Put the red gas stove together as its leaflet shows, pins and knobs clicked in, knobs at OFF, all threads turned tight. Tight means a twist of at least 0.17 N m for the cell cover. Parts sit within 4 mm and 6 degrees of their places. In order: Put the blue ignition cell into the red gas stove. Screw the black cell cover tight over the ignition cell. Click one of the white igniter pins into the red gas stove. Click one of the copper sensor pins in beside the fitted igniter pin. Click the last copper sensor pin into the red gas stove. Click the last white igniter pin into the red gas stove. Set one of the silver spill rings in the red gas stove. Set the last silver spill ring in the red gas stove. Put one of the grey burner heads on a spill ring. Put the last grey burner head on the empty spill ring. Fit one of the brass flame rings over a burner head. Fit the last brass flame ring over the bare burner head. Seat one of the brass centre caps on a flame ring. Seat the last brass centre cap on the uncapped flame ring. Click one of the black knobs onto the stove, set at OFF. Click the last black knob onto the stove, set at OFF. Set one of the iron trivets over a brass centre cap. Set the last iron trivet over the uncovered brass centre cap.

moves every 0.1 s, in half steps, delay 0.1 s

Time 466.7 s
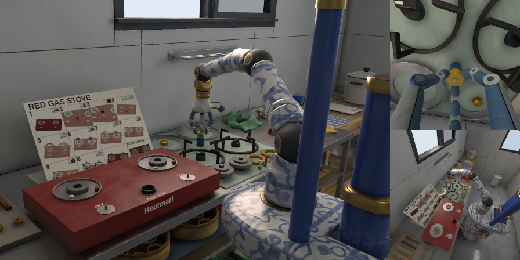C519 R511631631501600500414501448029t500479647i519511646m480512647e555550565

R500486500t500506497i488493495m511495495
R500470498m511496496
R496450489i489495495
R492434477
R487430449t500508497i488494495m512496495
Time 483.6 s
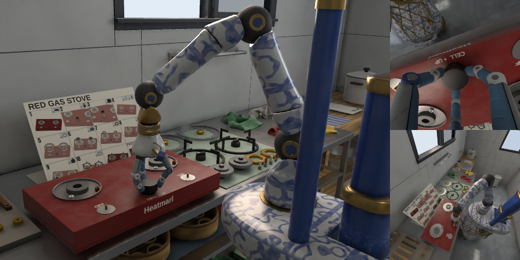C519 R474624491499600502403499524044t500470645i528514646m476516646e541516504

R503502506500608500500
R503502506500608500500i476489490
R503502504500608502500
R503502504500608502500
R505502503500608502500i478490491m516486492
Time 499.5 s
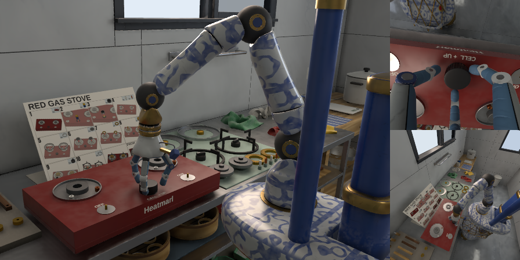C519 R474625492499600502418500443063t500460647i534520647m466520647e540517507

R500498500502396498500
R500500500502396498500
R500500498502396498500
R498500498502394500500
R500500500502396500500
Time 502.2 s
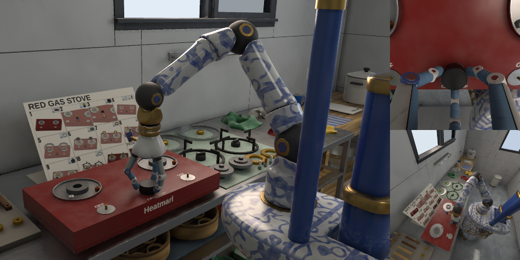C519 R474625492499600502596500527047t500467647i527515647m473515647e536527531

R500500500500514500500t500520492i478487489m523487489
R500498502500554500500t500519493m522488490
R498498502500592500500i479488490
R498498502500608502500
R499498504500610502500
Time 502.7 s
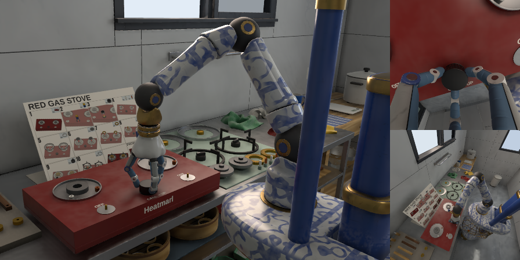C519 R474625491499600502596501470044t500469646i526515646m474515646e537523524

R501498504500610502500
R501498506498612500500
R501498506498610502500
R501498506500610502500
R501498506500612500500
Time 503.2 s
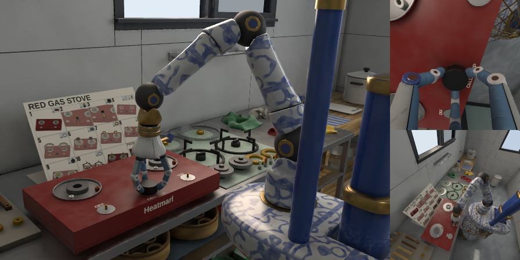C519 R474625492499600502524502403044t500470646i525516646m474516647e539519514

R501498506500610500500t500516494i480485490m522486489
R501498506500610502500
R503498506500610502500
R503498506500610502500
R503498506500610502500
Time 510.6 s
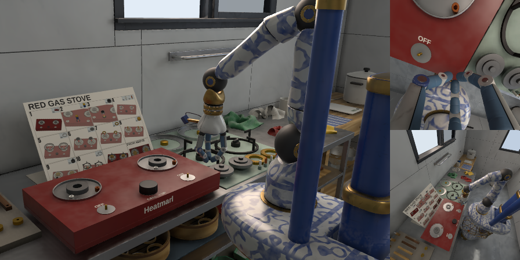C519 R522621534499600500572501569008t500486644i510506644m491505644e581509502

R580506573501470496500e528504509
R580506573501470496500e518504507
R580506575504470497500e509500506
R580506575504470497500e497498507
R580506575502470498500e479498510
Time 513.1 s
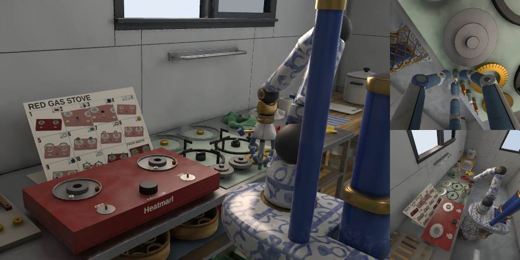C519 R566639574499600499523501597020t500482646i515509646m485509646e599519526

hold
Rt500505500i496498500m503498500
hold
Rt500505500i496497500
Rt500505500i496497500m503498500
Rt500505500i496497500m503498500
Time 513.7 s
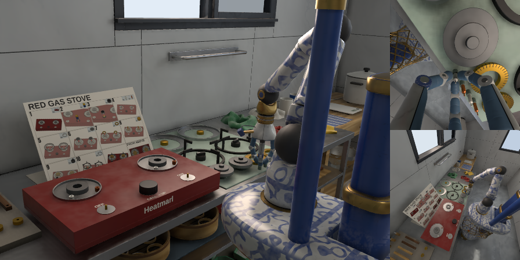C519 R566639574500600499523501597011t500487647i511507647m488507646e599519526

Rt500505500i496498500m503498500
Rt500505500i495497500m504498500
Rt500501499i498499499m501500500
Rt500504497i493496496m505497497
Rt500508495i489493492m510494494
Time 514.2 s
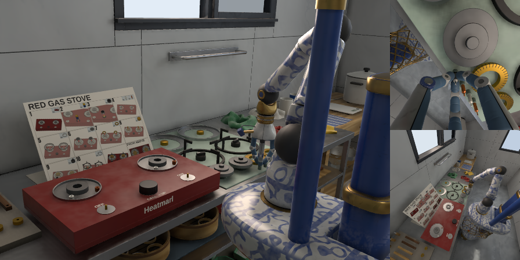C519 R566639574500600499523501597006t500490647i509505647m489506647e599519526

Rt500510494i487492491m512493492
Ri488493492
R498492500t500509495m511494493
R498480500t500507496i490494494m509495495
R493466495t500506497i492495495m507496496
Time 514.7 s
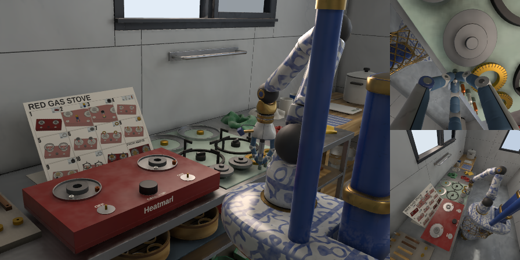C519 R566637574500600499523501597004t500491646i508505646m490505646e599518525

R481454487500498500500
R463450472500496500500t500507497m508496496
R437456456500496500500t500508497i490494495m510495495
R423468445500494500500t500509496i489494494m511494494
R416480440498494500500t500509495i488493493
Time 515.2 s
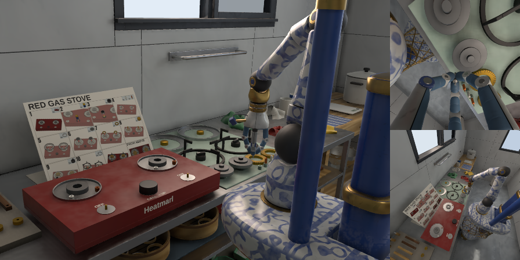C519 R553625565500600500519500598004t500491646i509505647m490506646e587511511

R414486438498494500500
R412490438498494502500
R414490438498494502500
R414490438498494502500
R412490440498494502500
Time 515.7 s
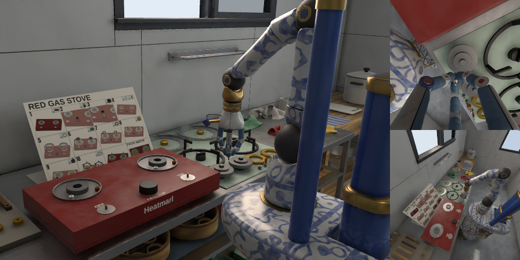C519 R530622548501600500514500599004t500491646i508505646m490506646e577510506

R410490441498494502500
R412490438500494502500
R412490438500494502500
R412490438498494502500
R410490439498494502500e437508454
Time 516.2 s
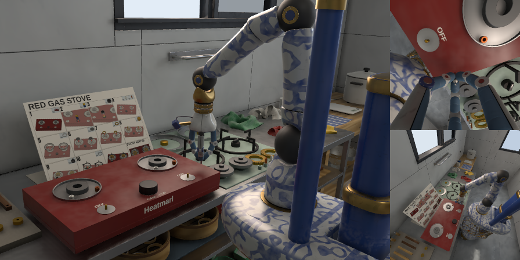C519 R506620531501600500508500600004t500491646i508505646m490506646e563510498

R410490441500494502500
R410490439500494502500
R410490441500494502500
R412490440498494502500
R412490440498494502500
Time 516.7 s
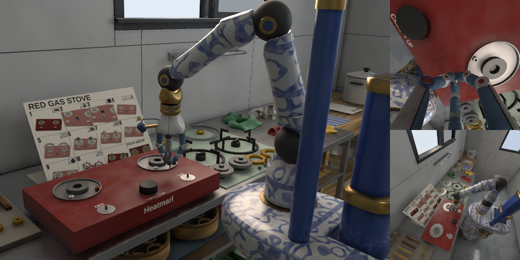C519 R482618515501600501502499600004t500491646i508505646m490506646e546514485

R410490441500494502500
R410490441500494502500
R410490439500494502500e444536461
R410490441500494502500e445542463
R412490438498494502500e444544471
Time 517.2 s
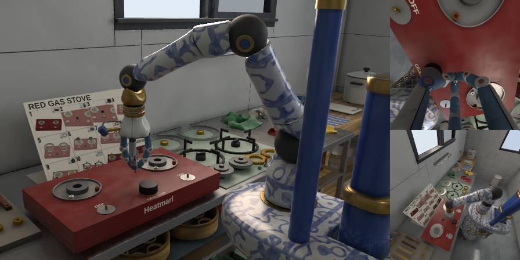C519 R458615498501600501497499600004t500491646i508505646m490506646e530524475

R412490440498494502500
R410492439500494502500
R410496439500494502500
R412498438498494502500
R421506445498494502500
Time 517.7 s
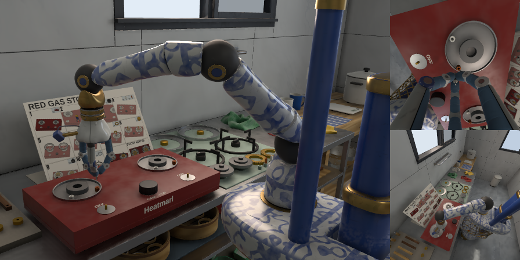C519 R435614481502600501491499600004t500491646i508505646m490506646e514540471

R437518456
R459524473498496502500
R479524487t500508496m512493493
R493516497t500506497i490493493m510494494
R498506500t500505498i492494495m508495496
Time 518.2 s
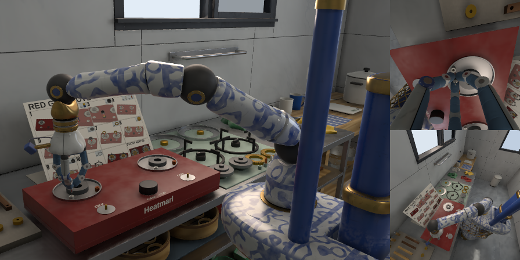C519 R425619474501600501488499599004t500491646i508505646m490506646e505550471

Ri492495495
hold
Rm508496496
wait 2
R502502498498500498500
R503506495495500495500
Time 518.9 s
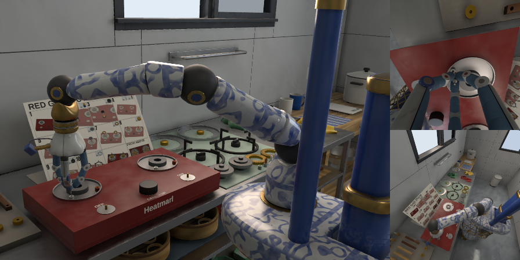C519 R425620474501600500488500599004t500491647i508504646m490505646e505550471

R503508495
R500510498498500498500
R500510500
R500514502t500507496i491495495m509495495
R500500500t500509495i490494494m511495494
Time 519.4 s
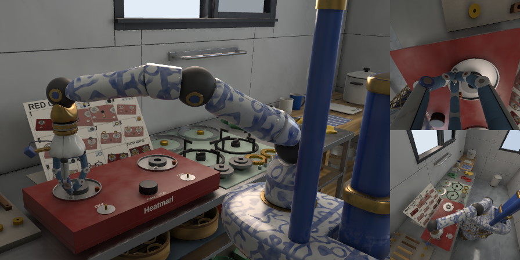C519 R426621474503600498488502599004t500491647i508504646m490505646e504552472

hold
hold
hold
hold
hold
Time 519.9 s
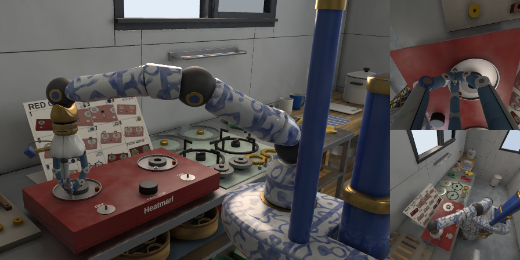C519 R426621474503600498488503599004t500491646i508504646m490505646e504552472

Rt500506497i493496496m507496496
R500502500
R500506500
R500508500
R500508500t500507496i491495495m509495495
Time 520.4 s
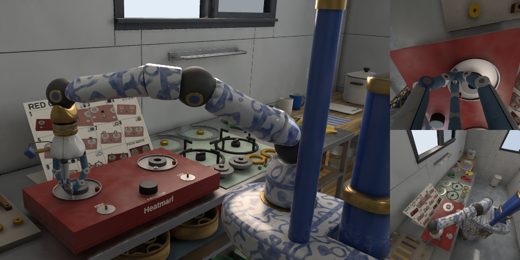C519 R426622474503600498488503599004t500491646i509504646m490505646e504552472

R500510500t500508496i490494495m510494495
R500510500t500509496i489494494m511494494
hold
R500500500
hold
Rt500509495m511493493
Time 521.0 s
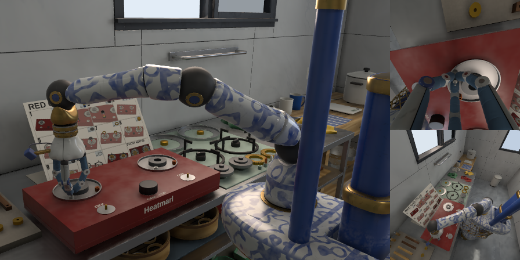C519 R426622474503600498488503599004t500491646i508504646m490505646e504552472

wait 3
Rt500512494i486492491m514492491
Rt500520488i476486482m524487482
R500506500t500525483i470483475m530483475
R500512500t500523485i473484478m528484478
R502518500t499523484i472484476m529483476
R502524502t499524483i470483474m530483474
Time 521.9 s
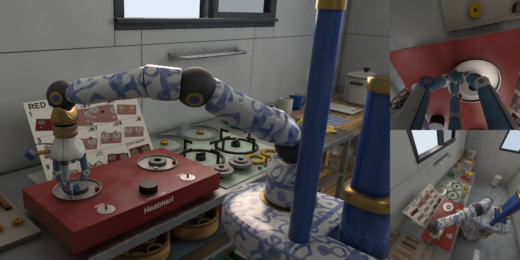C519 R426624474503600498488503599002t500492646i508504646m491505645e504552472

R500522502
R500524502i471484475m530483475
Ri470483474m529484476
hold
R500516502
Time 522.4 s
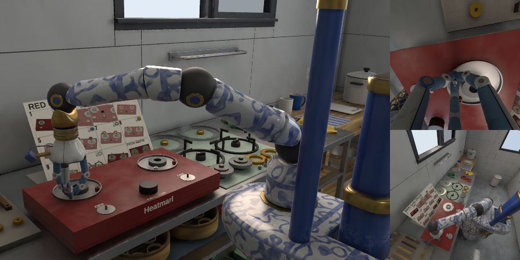C519 R426624473502600498488503599002t500492645i508503645m491504644e504552472

R500510502
R500504502
R500498502
hold
hold
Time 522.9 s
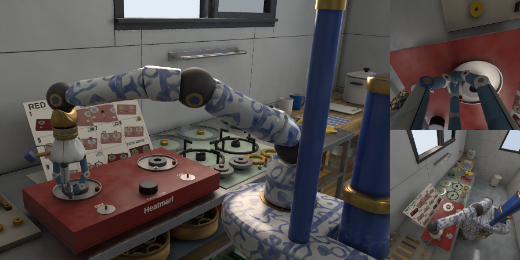C519 R426624473503600498488503599002t500492645i509502645m491505645e504552472

R500498502t500519489i475488482m523487483
R500496502t500507497i491496495m509495496
R500496502t500499500i501500500m499500500
R500496502
R500496502t500499499i501501499m499501499
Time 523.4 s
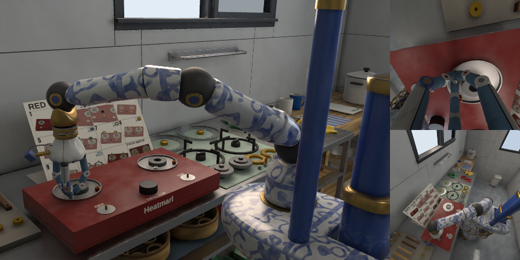C519 R426624474503600498488503599006t500490646i511502646m489505646e504552472

R500494502t500499499i501501499m499501499
R502484502t500496499i504504500m496503500
R507472503t500494500i505505501m495503501
R521464515500498500500t500494501i504505501
R539460528500494500500m499501501
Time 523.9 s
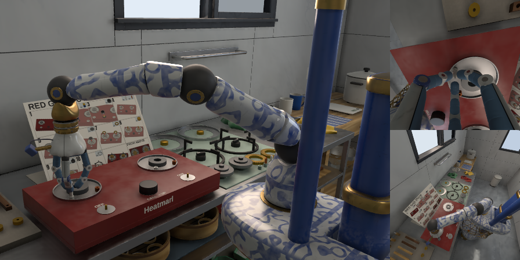C519 R428618475503600498488502599017t500484646i515507646m485508646e506548473

R563466544500488500500
R581480559500486500500i500501500m500500501
R588492564500486500500
R591500565502484500500
R591504565502484500500e562446519
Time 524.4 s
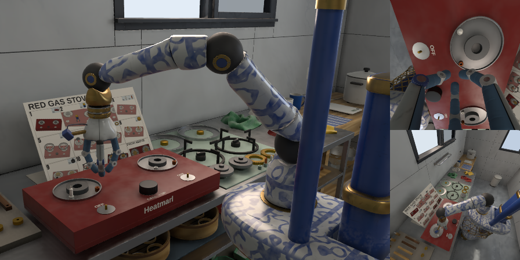C519 R448614490502600498475503597020t500482647i515508646m484509647e523528476

R591506565502484500500
R591508565502486498500
R591508565500486498500
R591506565500484500500
R591506565502484500500
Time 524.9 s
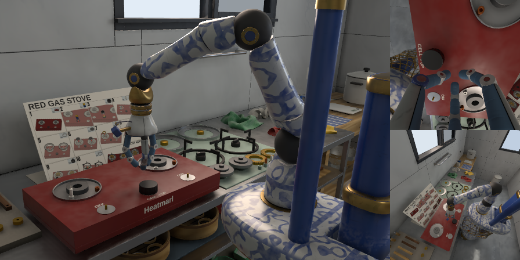C519 R473616508501600498461503592020t500482647i515508646m484509647e541516486

R589508565502486498500
R589508565502486498500
R589506565502484500500
R591506565502484500500
R591508565500486500500
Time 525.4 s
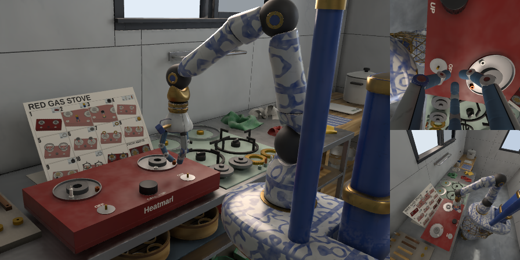C519 R497618525501600498448502586020t500482647i515508646m484509647e557511496

R589508565500486498500
R589506565502484498500
R589506565502484500500
R589506565502486500500
R589508567502486500500
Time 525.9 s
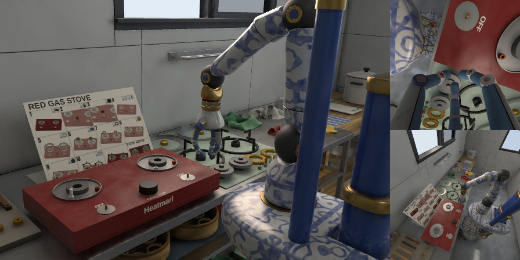C519 R521620542500600498437501577020t500482647i515508646m484509647e572509502

R589508567504486497500e533500514
R589506567504486497500
R589506567502484500500
R591506569504484499500
R591506569504486497500e428502495
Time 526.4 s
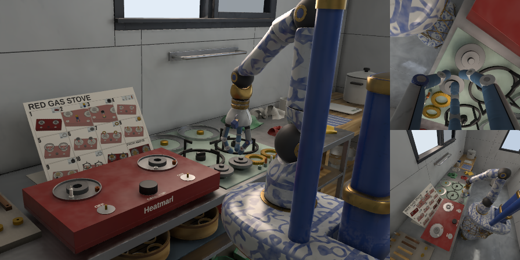C519 R546622560499600499426500567020t500482647i515508646m484509647e577509505

R591508569503486495500e383508505
R590508571503486495500e388516532
R591512569502486498500e421522559
R579516557502488498500e454522563
R560518542502490498500e474520557
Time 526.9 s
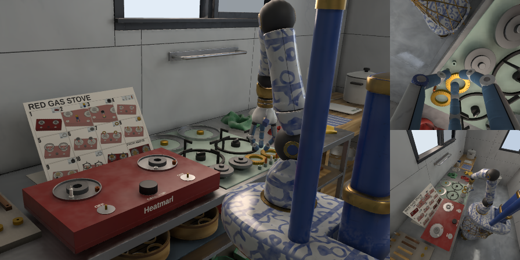C519 R569626577499600499418500557020t500482647i515508646m484509647e554514515

R533520525
R512522510
R502514502
hold
hold
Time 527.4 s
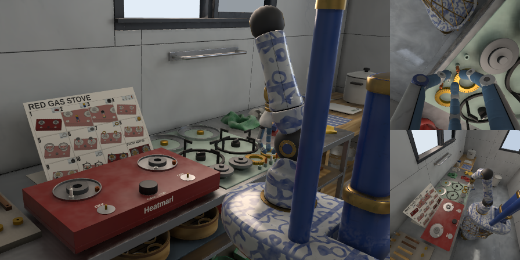C519 R573630580500600499416500555020t500482647i515508646m484509647e552516521

hold
R494512499
R489524498
R494532499
R498536500
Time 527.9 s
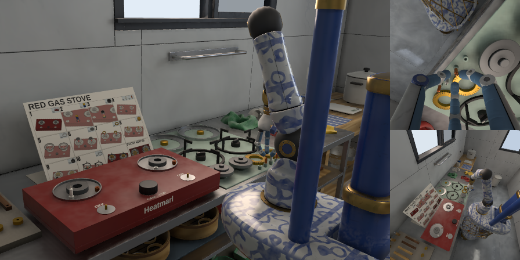C519 R571634580500600499416500555020t500482647i515508646m484509647e550517524

R500530500
R500518500
hold
R500502500
hold
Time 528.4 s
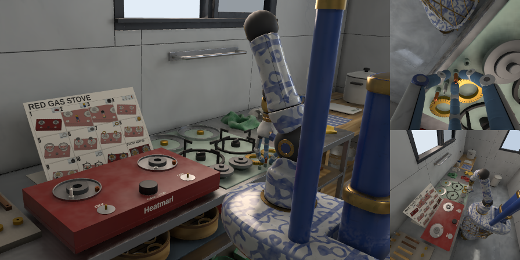C519 R571639580499600499416500555020t500482647i515508646m484509647e549519527

hold
Rt500503500i498499500m503499500
Rt500505500i496498500m505498500
hold
Rt500505500i496498500m505497500
Rt500505500i496498500m505497500
Rt500505500i496498500m505497500
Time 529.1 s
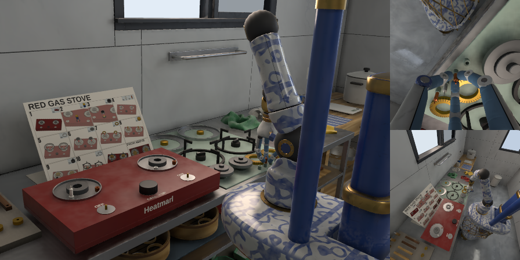C519 R571639580499600499416500555008t500489647i511506647m490506647e549519527

Rt500505500i498499500m503498499
Rt500502498i496498498m504497497
Rt500505496i491495495m509495494
Rt500509494i487493491m513492491
R500498500i487493492m513493492
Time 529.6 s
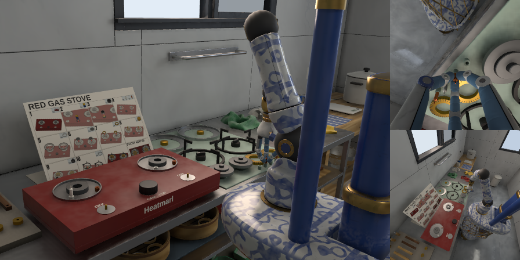C519 R571639580499600499416500555004t500490646i510505646m492505646e549519527

R500486500
R496472499i489494494
R484458493
R470450481e512478443
R447452465
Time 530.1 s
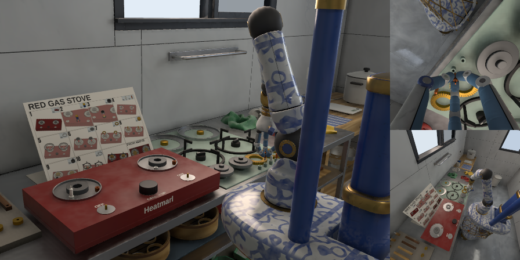C519 R568630578500600500416500555004t500491646i510505646m492504646e551515518

R424460450498500502500
R415470442
R412482438
R410488439
R412488438
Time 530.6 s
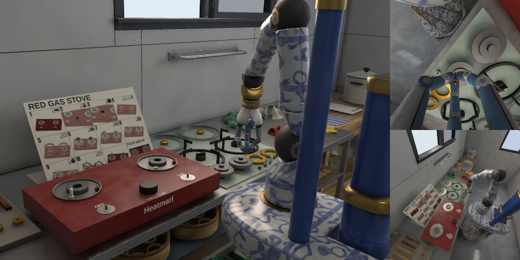C519 R546623563500600500416500555004t500491646i510505646m492504646e568509504

R412488438498500502500
R412490438
R412490436i488494493m513494493
R412488438
R414490440
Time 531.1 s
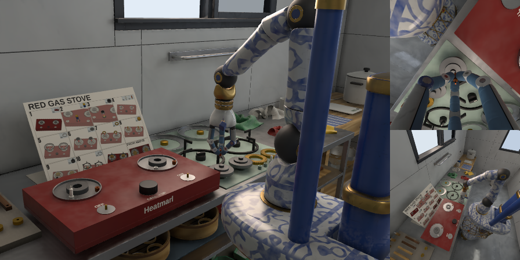C519 R523620546500600500416500555004t500491646i510505646m492505646e572509503

R412490438498500500500
R412490438
R412490438
R412490440
R412490440
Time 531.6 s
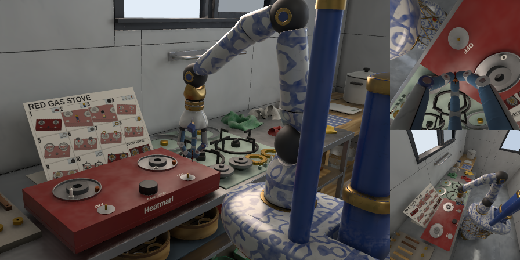C519 R499617530501600500416501555004t500491646i510505646m492505646e558510496

R412492438e440514460
R410492439
R410492441
R410492441
R412492438500500500500
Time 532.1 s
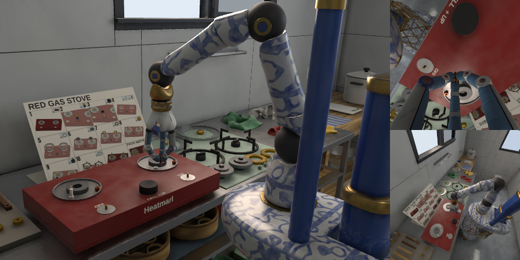C519 R476615513501600500416501555004t500491646i510505646m492505646e542515486

R412492438
R410492441
R410494441498500502500e441542468
R410498439e439548468
R412504440
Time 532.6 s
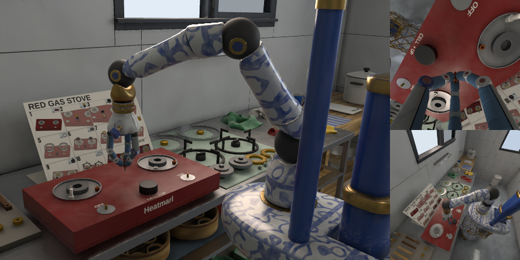C519 R452613496502600501416501555004t500491646i510505646m492505646e526526477

R427514452
R445524465
R470526481
R489524494
R498514500
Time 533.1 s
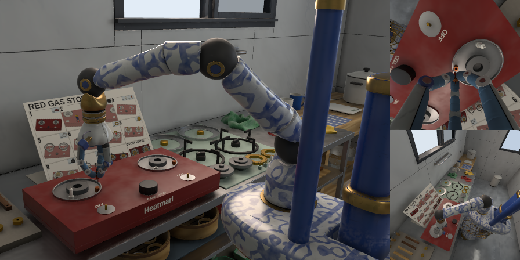C519 R439618488501600500416501555004t500491646i510505646m492505646e516536474

hold
R500500500
hold
hold
R500502502500500502500
R500506502
